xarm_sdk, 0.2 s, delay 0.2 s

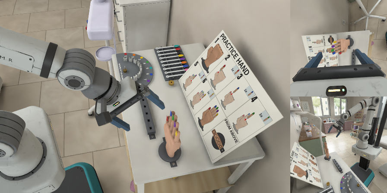R 439 -175 292, 56 -26 -79, -78 17 -60, 110. Camera 286 -492 817, 28 56 -78, 90 -44 1
arm.set_servo_cartesian([439.4, -175.2, 291.7, -142.7, -6.3, -106.8])
arm.set_gripper_position(848)

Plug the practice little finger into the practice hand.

arm.set_servo_cartesian([434.5, -173.6, 292.3, -136.9, -6.8, -107.5])
